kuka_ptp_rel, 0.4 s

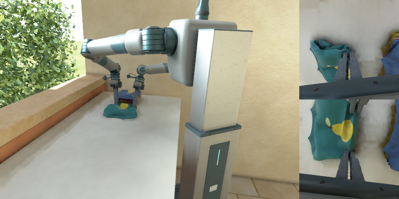R joints 65 3 -89 80 -99 71 19, 503 173 836, -21 29 -93, 80 -50 -34, 6. L joints 81 35 -111 80 100 -81 -78, 572 284 837, -36 6 -93, 79 -50 -34, 5. Torso joints 788. Base. Camera -782 640 1339, 86 -39 -32, -41 -91 3

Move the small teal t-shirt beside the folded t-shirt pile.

R: PTP_REL {A1 -0.02, A2 0.37, A3 0.23, A4 0.24, A5 0.16, A6 -0.18, A7 -0.35}
R: GRIP(24.0)
L: PTP_REL {A1 0.01, A2 -0.04, A3 0.13, A4 -0.22, A5 0.10, A6 -0.08, A7 -0.18}
L: GRIP(30.3)
